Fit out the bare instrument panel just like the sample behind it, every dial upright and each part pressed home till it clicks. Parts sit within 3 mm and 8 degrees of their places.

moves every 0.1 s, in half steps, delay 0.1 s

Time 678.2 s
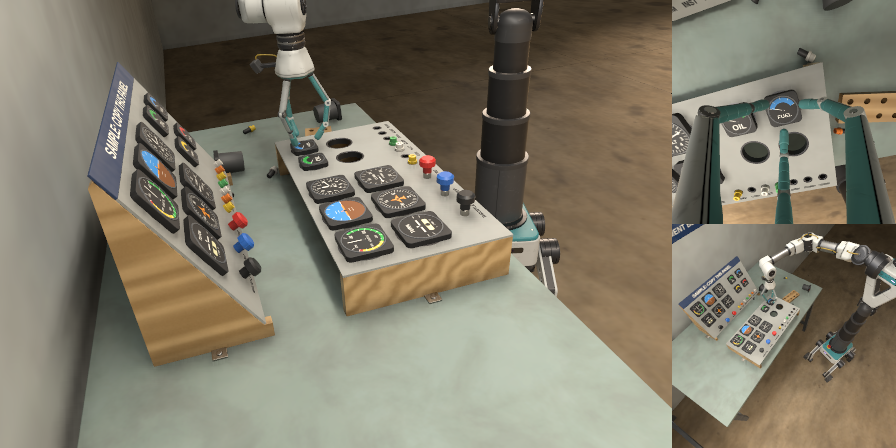C532 R472619540500600500547500588044t500472700i525514700m475514700e477529628

Rt500512500i489494500m511493500
Rt500508500i494496500m506496500
Rt500510497i487493496m513493496
Rt500502500i498499500m502499500
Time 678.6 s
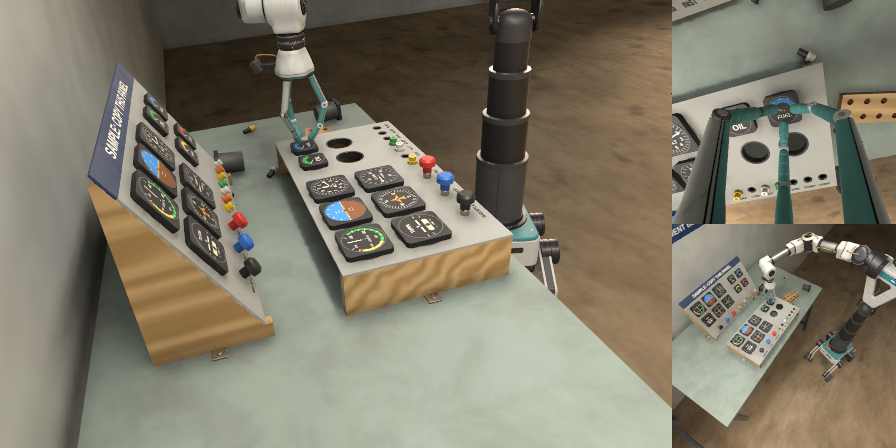C532 R472619540500600500547500588016t500486699i512507699m488507699e477529628

Rt500504499i495497498m506497498
Rt500516494i481489491m520489491
Rt500501500i499500500m501499500
R502498501t500506498i491495497m509495497
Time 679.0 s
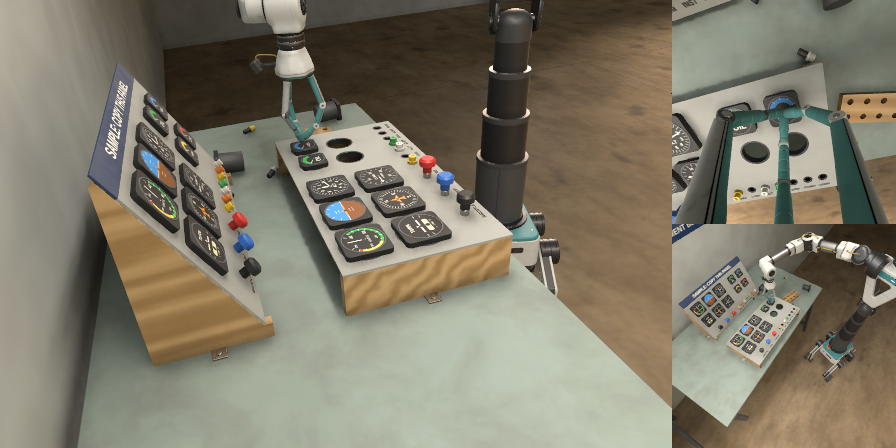C532 R472619540500600500547500588000t500493697i505502696m495502696e477529628

R502510501t500494503i506504504m493504503
R502522501i506504503
R503534503t500495502m494504502
R502536501
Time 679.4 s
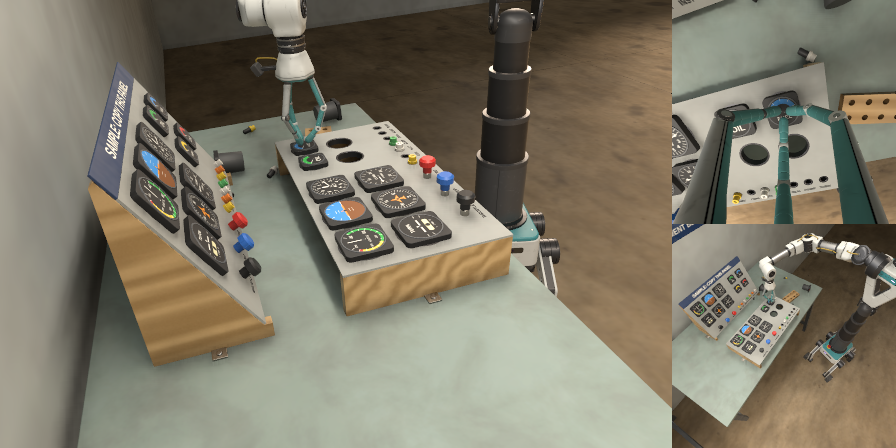C532 R472622539500600500547500588012t500488699i510506699m489506699e478530627

R503528503
hold
R502512501t500501500i498498500m502499500
R502498501t500506498i492495497m508495497
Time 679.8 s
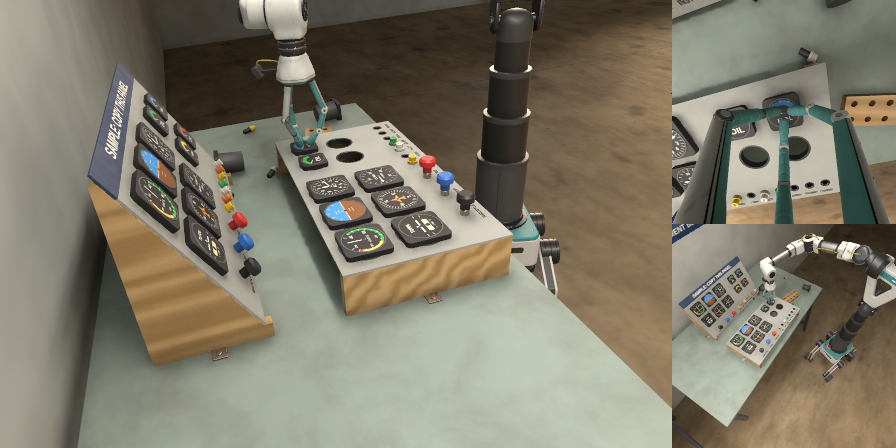C532 R472622539500600499548501588012t500488699i511507698m489506698e478530627

R502494501t500512496i484491494m516491494
R503492503t500514495i484491493m516491493
Rt500494503i506504503m494504503
Ri507504503
